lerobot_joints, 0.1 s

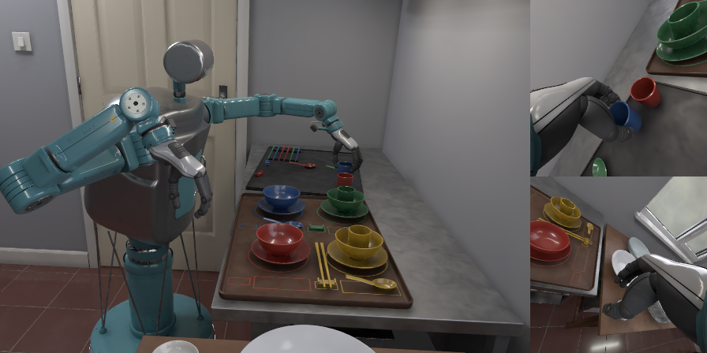R joints 121 116 -63 136 91 -94 38, 331 -466 202, 0 0 -100, 94 -34 0, 48, tips 15 15 124, 21 78 126, 4 78 125. L joints 106 52 -87 86 81 -58 14, 664 275 80, 0 0 -100, -93 38 0, 47, tips 15 -16 124, 21 -78 125, 4 -79 125. Torso joints 158. Base. Camera 609 -1213 553, -15 93 -34, 98 17 3
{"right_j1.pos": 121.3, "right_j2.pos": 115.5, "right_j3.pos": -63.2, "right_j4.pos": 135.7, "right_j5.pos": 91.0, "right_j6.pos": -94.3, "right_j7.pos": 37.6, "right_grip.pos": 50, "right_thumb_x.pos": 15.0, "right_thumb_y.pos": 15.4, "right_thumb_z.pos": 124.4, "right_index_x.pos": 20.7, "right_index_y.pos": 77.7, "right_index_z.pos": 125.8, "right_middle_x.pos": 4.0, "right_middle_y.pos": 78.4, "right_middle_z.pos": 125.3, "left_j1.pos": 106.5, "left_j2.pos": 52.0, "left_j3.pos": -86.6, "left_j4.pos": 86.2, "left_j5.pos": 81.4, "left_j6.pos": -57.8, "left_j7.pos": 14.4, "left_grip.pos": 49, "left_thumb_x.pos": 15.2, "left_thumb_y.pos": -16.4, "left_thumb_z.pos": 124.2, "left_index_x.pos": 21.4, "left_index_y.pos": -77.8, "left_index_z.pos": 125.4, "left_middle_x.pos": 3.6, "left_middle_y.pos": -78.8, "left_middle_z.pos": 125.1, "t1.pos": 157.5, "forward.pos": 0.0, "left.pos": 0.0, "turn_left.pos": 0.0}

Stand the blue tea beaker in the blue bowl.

{"right_j1.pos": 121.3, "right_j2.pos": 115.5, "right_j3.pos": -63.2, "right_j4.pos": 135.7, "right_j5.pos": 91.0, "right_j6.pos": -94.3, "right_j7.pos": 37.7, "right_grip.pos": 50, "right_thumb_x.pos": 15.1, "right_thumb_y.pos": 15.1, "right_thumb_z.pos": 124.4, "right_index_x.pos": 20.8, "right_index_y.pos": 77.8, "right_index_z.pos": 125.7, "right_middle_x.pos": 4.0, "right_middle_y.pos": 78.7, "right_middle_z.pos": 125.3, "left_j1.pos": 107.7, "left_j2.pos": 51.6, "left_j3.pos": -85.8, "left_j4.pos": 85.8, "left_j5.pos": 82.2, "left_j6.pos": -59.5, "left_j7.pos": 14.1, "left_grip.pos": 33, "left_thumb_x.pos": 16.2, "left_thumb_y.pos": -29.0, "left_thumb_z.pos": 122.5, "left_index_x.pos": 20.7, "left_index_y.pos": -69.5, "left_index_z.pos": 124.4, "left_middle_x.pos": 3.8, "left_middle_y.pos": -74.0, "left_middle_z.pos": 124.3, "t1.pos": 157.6, "forward.pos": 0.1, "left.pos": 0.2, "turn_left.pos": 0.0}
